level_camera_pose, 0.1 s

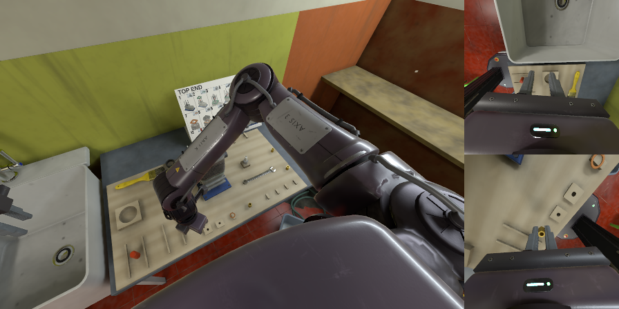R -135 657 180, 0 100 0, 90 0 -43, 12. L -515 444 127, 0 100 0, -36 0 93, 30. Base. Head -28 52. Camera 1496, 0 79 61, 100 0 0
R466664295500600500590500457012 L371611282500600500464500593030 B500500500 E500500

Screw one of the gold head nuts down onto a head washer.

R467653300500600500592500462000
